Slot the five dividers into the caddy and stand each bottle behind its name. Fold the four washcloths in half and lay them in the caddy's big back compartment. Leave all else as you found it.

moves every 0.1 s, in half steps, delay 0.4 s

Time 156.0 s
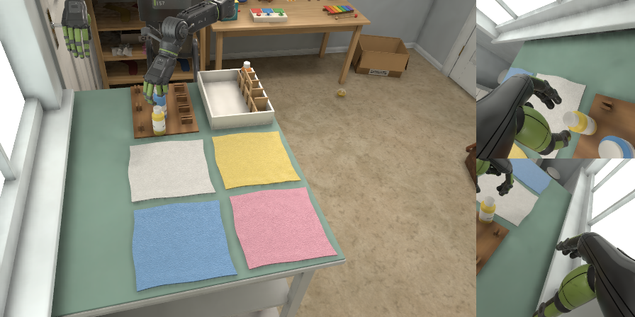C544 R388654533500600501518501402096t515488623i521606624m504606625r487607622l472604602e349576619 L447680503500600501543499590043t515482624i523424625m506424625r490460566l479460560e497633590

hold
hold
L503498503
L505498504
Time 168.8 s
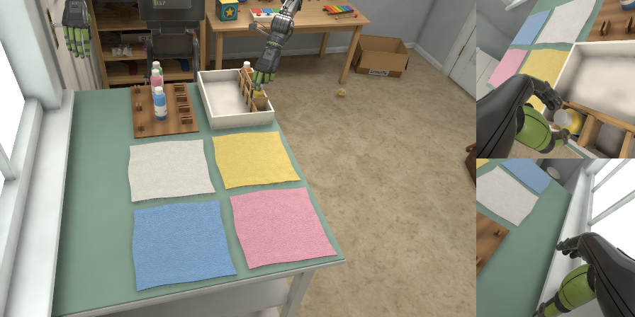C544 R388654533500600501518501402096t515488623i521606624m504606625r487607622l472604602e349576618 L536688546499600500542500591037t515479624i524428625m507427625r490460564l479461559e568637639

L499456502
hold
L499494502
hold
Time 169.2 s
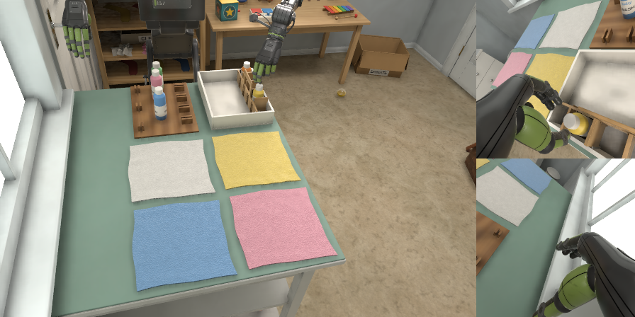C544 R388654533500600501518501402096t515488623i521606624m504606625r487607622l472604602e349576618 L536680546500600500542500591039t515480624i524427625m506426625r490460566l479461559e568635639

hold
L480498503500496500500e498488499
L460498505500492500500t500501500m500499500e497486497
L438494507500488500500
L421494507500484500500
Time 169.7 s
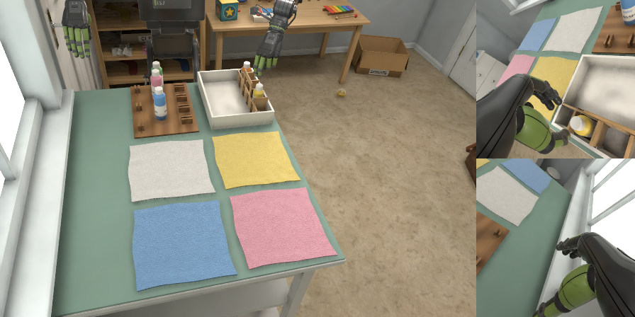C544 R388654533500600501518501402096t515488623i521606624m504606625r487607622l472604602e349576618 L536674546500600500542500591039t515480624i524426625m506426625r490460566l479461559e568633639

L412496506500482500500
L414496507500482500500i500499500
L414496507500482500500
L414496507500482500500
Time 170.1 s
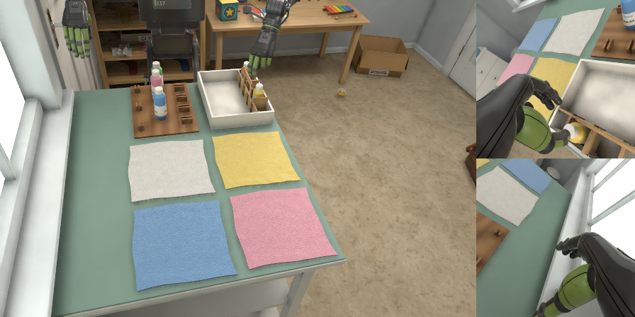C544 R388654533500600501518501402096t515488623i521606624m504606625r487607622l472604602e349577619 L526674547499600501536500593040t515481624i524426625m506425625r490460566l479461559e566631636

L414496509500482500500
L414496509500482500500t500501500e463478450
L414496509500482500500e457476448
L414496507498482499500e452478446
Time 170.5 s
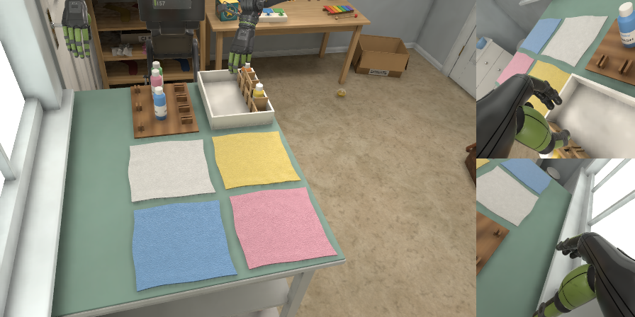C544 R388654533500600501518501402096t515488623i521606624m504606625r487607622l472604602e349577619 L510674548500600501524499597041t515481624i524425625m506425625r490460566l479461559e563629631

L416496508500482500500e444484443
L416496508500482500500i500499500m500499500e441480446
L416496510499482502500
L414494509500482500500
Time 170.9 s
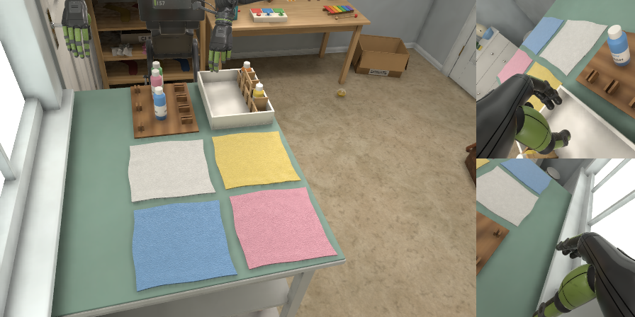C544 R388654533500600501518501402096t515488623i521606624m504606625r487607622l472604602e349577619 L489673549500600501509499600042t515482624i524425625m506425625r490460566l479461559e553623617

L416496508500482500500
L416496508500482500500t500501500
L416496508500482500500e412484461
L418496508500484500500
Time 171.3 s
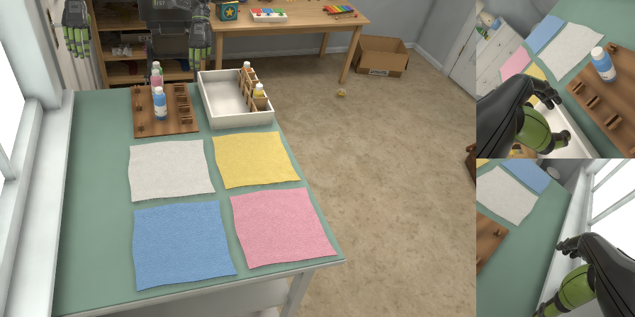C544 R388654533500600501518501402096t515488623i521606624m504606625r487607622l472604602e349576618 L473673551500600500497500600042t515482624i524424625m506424625r490460566l479461559e542620608

L431502509498486499500
L443508509497490501500
L459514506
L471518504
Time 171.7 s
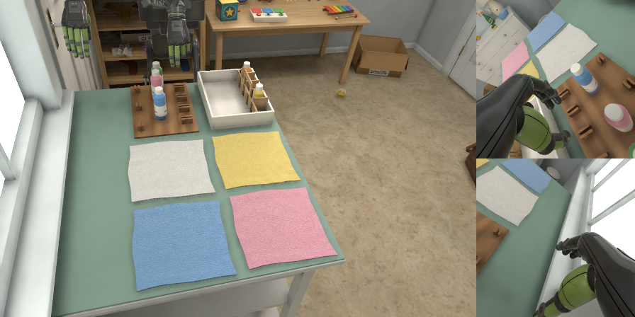C544 R388654533500600501518501402096t515488623i521606624m504606625r487607622l472604602e349576618 L454672552500600501484499599043t515482624i524424625m506424625r490460566l479461559e524617599

L482516504500500500500
L489510502
L495504502
L499500504
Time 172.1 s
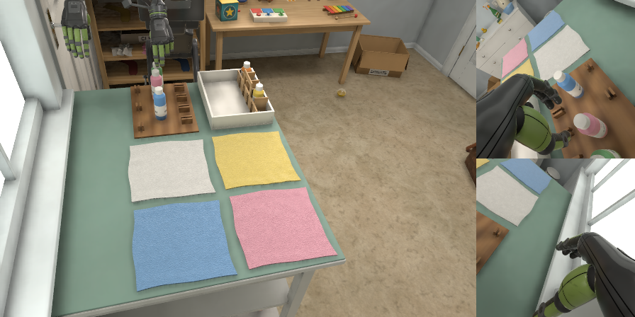C544 R388654533501600501518501402096t515488623i521606624m504606625r487607622l472604602e349576619 L441674553500600500476500597043t515482624i524424625m506424625r490460566l479461559e511618594

hold
hold
hold
hold
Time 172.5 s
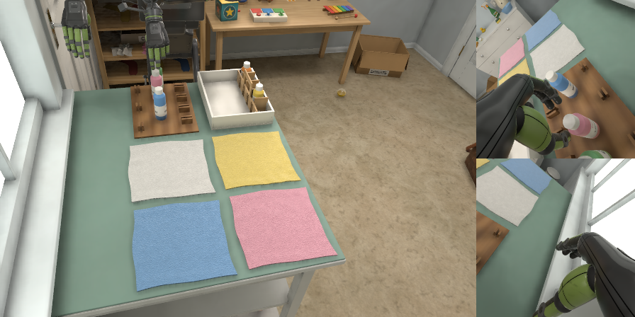C544 R388654533501600501518501402096t515488623i521606624m504606625r487607622l472604602e349576618 L438677553500600500476500597043t515482624i524424625m506424625r490460566l479461559e507619593

L504498501
L506498502
hold
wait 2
L501504503t500499500
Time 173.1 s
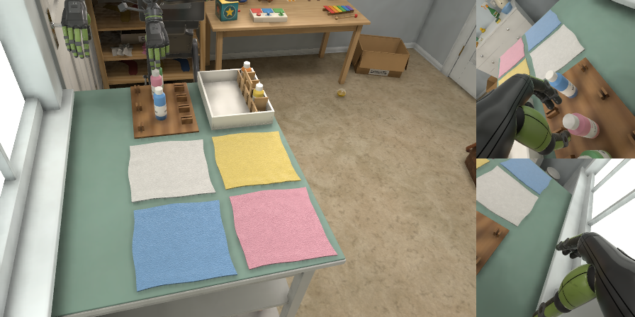C544 R388654533501600501518501402096t515488623i521606624m504606625r487607622l472604602e349576619 L438677553500600500476500597043t515482624i524424625m506424625r490460566l479461559e508619593

L501512503i500501500
L501520503t500495500i500503500m500502500r500500499l500500499
L501524503t500500501i500501500m501500500r499500500l501500500
L503526503t500496500i500502500m500502500
L503526503t500501500i500499500m500501500r500500501l500500501e499510497
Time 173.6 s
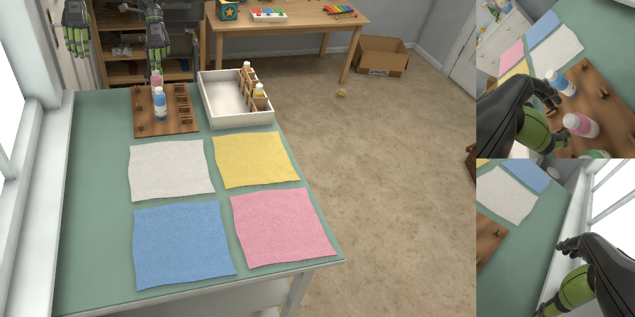C544 R388654533501600501518501402096t515488623i521606624m504606625r487607622l472604602e349576619 L438678553500600500476500597043t515482624i524424625m506424625r490460566l479461559e508620593

L501520503i499500500e494504498
L501514503i500499500
L501506503
hold
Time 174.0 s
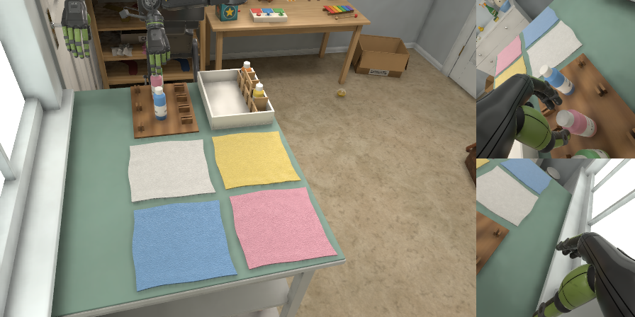C544 R388654533501600501518501402096t515488623i521606624m504606625r487607622l472604602e349576619 L438684554500600500476500597039t515479625i524426625m506426625r490460566l479461559e508623592

hold
Lt500488500i500512500m500512500
hold
Lt500488500i500512500m500511500
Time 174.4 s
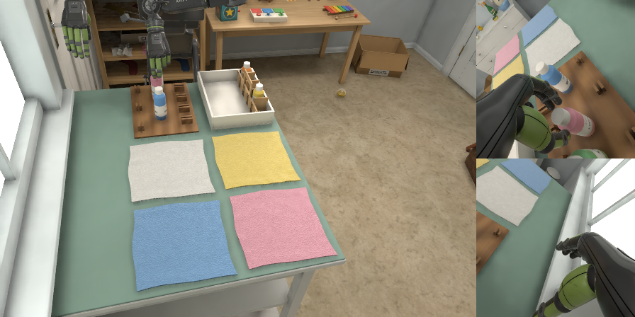C544 R388654533501600501518501402096t515488623i521606624m504606625r487607622l472604602e349576618 L438687554500600500476500597040t515481624i524425625m506426625r490460566l478461560e507624592

Lt501496499i499502499m500501499r500500499l501500499
Lt501489497i499505498m500503498r500500497l501500498
Lt502481493i498509496m500506496l501500497
Lt502481493m500508496r500500497
Lt502480493i498513496m499510496r500500497l501500497
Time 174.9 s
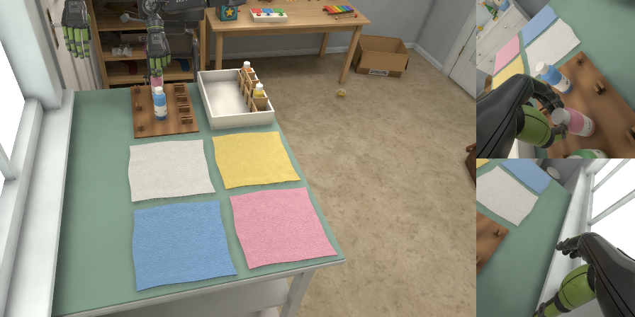C544 R388654533501600501518501402096t515488623i521606624m504606625r487607622l472604602e349576618 L438687554500600500476500597021t515472625i524435626m506437626r490460566l478461560e507624592

Lt501487497i499510498m500506499r500500497
Lr500500497l500500498
Lr500500497l500500498
Lt502486496l500500498
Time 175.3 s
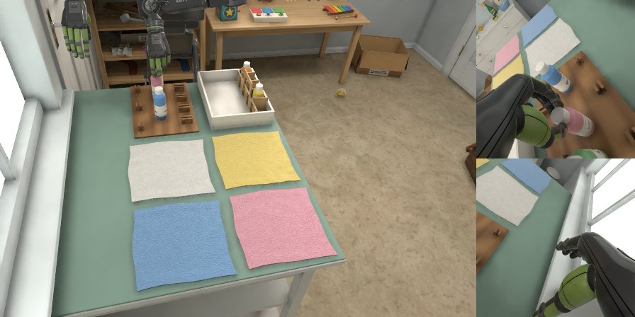C544 R388654533501600501518501402096t515488623i521606624m504606625r487607622l472604602e349576618 L438687554500600500476500597019t515469624i524434625m506437624r490460563l479461557e507624592

Li498508498r500499497l500499498
hold
L501494503
L501490503i499509497r499499499l500499499
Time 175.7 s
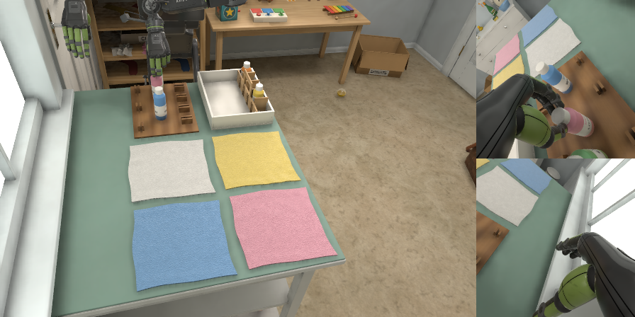C544 R388654533501600501518501402096t515488623i521606624m504606625r487607622l472604602e349576618 L438687554500600500476500597019t515470624i524436626m506438625r490460559l479461554e507624592

L501484503
L503478503
L505470504r500498499l500499499
L509462503t501485495m499506497
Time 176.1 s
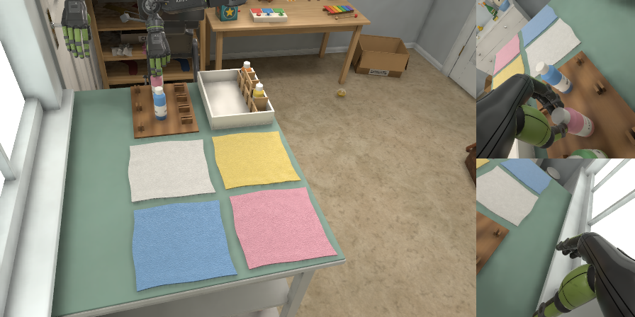C544 R388654533501600501518501402096t515488623i521606624m504606625r487607622l472604602e349576618 L438686554500600500476500597019t515470624i524435626m507437625r491459557l479460552e507624592

L516456504t502483494i498510497m499507497
L519450505t502481494i498511497m499508497
L523446506t502480493i498512496m500508497
L526448505
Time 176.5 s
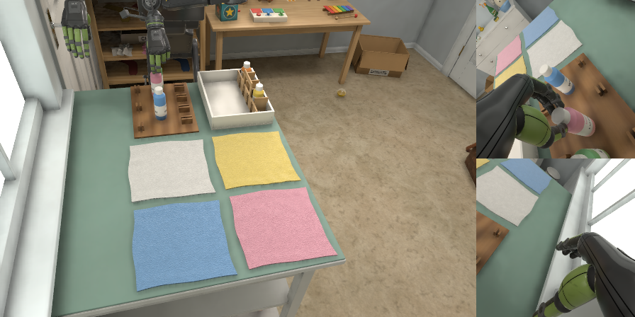C544 R388654533501600501518501402096t515488623i521606624m504606625r487607622l472604602e349576618 L439681554500600500476500597019t515470624i524435625m507437625r490458556l478459551e508621593

L532452501m500507497e526474516
L540462495e532480516
L552472487e541490517
L563482480
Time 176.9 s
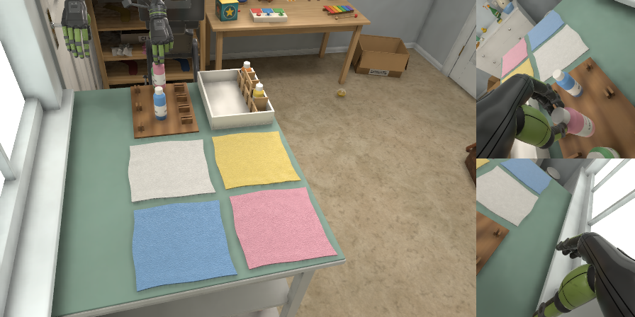C544 R388654533501600501518501402096t515488623i521606624m504606625r487607622l472604602e349576618 L442672554500600500476500597018t515470624i524435626m506438625r490457556l478458551e512617595

L571490475
L574494472
L574494472
L572494471
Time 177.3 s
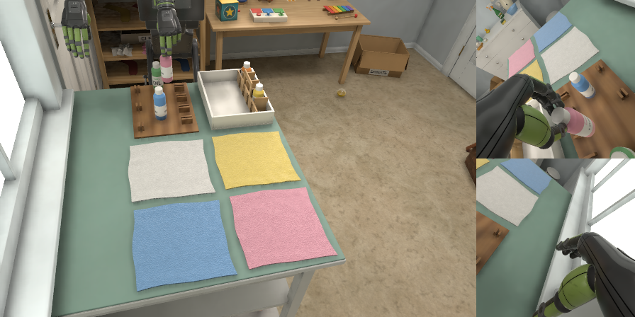C544 R388654533501600501518501402096t515488623i521606624m504606625r487607622l472604602e349576619 L451665553500600500476500597018t515470624i525436625m506438625r490457556l478458551e519613598

L572494471
L574496472e539506523
L574494472e536502524
L572494473
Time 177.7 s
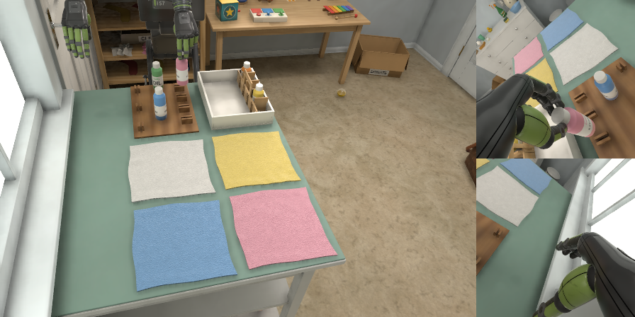C544 R388654533501600501518501402096t515488623i521606624m504606625r487607622l472604602e349577619 L466663546500600500476500597018t515470624i525436625m506438625r490457556l478458551e531615603

L572494473
L574494472
L572494471
L571494475
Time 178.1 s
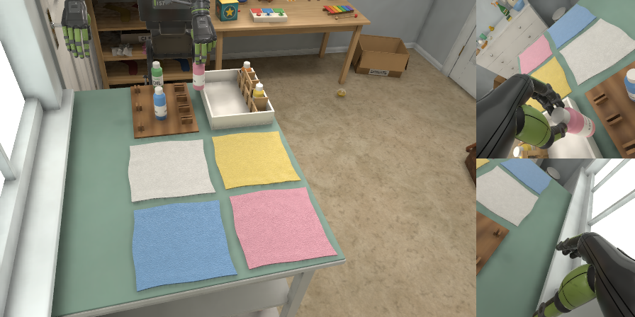C544 R388654533501600501518501402096t515488623i521606624m504606625r487607622l472604602e349577619 L482663539500600500476500597018t515470624i525436625m506438625r490457556l478458551e539617608

L570494479
L567496486
L564496494e520500520
L563496502
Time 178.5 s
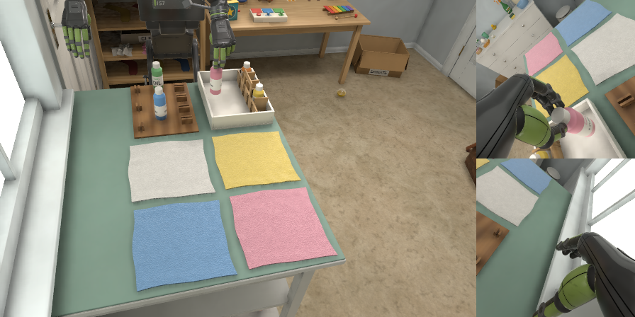C544 R388654533501600501518501402096t515488623i521606624m504606625r487607622l472604602e349576619 L497662532500600500476500597018t515470624i525436625m506438625r490457556l478458551e546620611

L559496507
L559498509t503480494i497513496
L558498511
L558498511
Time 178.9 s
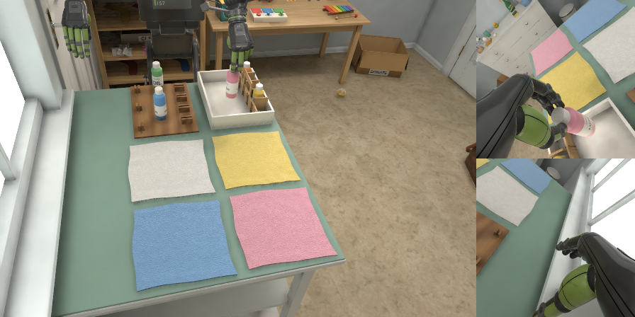C544 R388654533500600501518501402096t515488623i521606624m504606625r487607622l472604602e349576619 L513662528500600500476500597018t515470624i525435625m506438625r490457556l478458551e552621617

L558498511
L554498509
L548500509
L536502507
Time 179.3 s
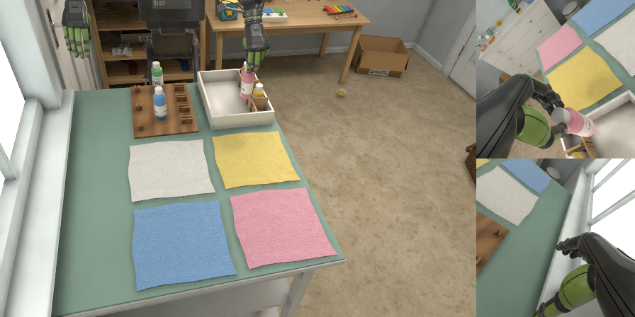C544 R388654533500600501518501402096t515488623i521606624m504606625r487607622l472604602e349576619 L526662530500600500476500597018t515470624i524435625m506438625r490457556l478458551e557624622

L524502505
L511502504
L505502504
hold
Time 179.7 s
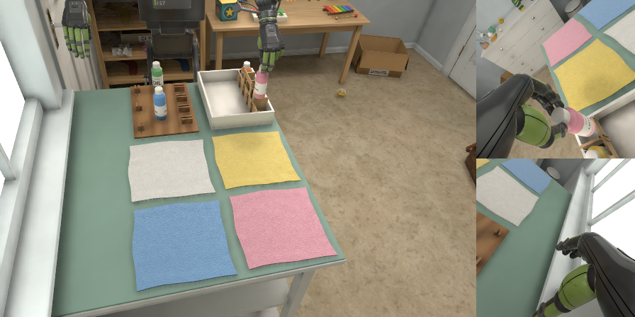C544 R388654533500600501518501402096t515488623i521606624m504606625r487607622l472604602e349576619 L536662531500600500476500597018t515470624i524435626m506438625r490457556l478458551e560625626

hold
hold
hold
L497496501502500501500
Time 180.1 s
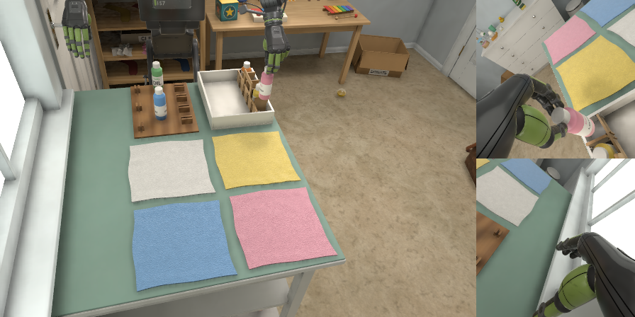C544 R388654533500600501518501402096t515488623i521606624m504606625r487607622l472604602e349576619 L540664532500600500476500597018t515470624i524435626m506438625r490457556l478458551e561626627

L496496501
hold
hold
hold
L499500504
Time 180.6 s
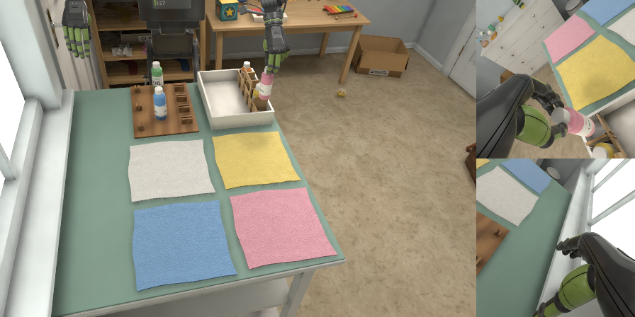C544 R388654533500600501518501402096t515488623i521606624m504606625r487607622l472604602e349576619 L540664532499600501476499597018t515470624i524435626m506438625r490457556l478458551e561626627

L497502501
L498508499e498496499
L498512499
L497516501
L497522503
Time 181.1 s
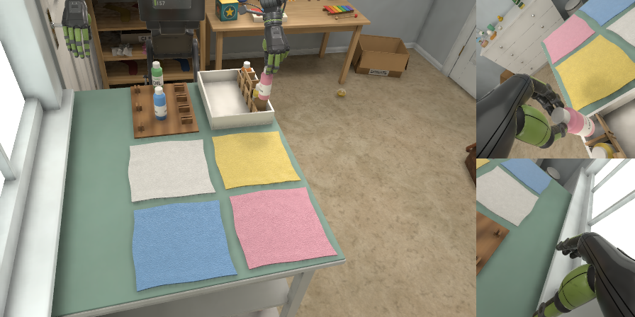C544 R388654533500600501518501402096t515488623i521606624m504606625r487607622l472604602e349576619 L540664532499600501476499597018t515470624i524435626m506438625r490457556l478458551e560626627

L499530502
L502534501
L501538503
L499538504
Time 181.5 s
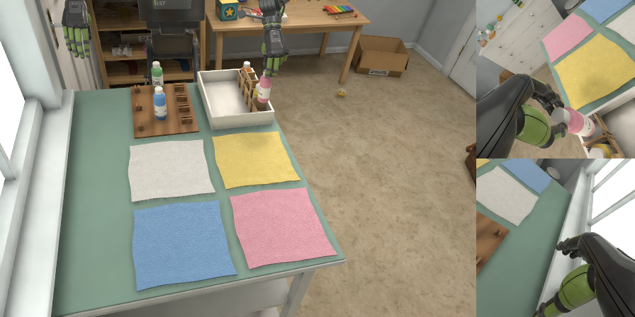C544 R388654533500600501518501402096t515488623i521606624m504606625r487607622l472604602e349577619 L539668531499600501476499597018t515470624i524435626m506438625r490457556l478458551e560626627

L497538501
L497536501
L499530502
L499522502
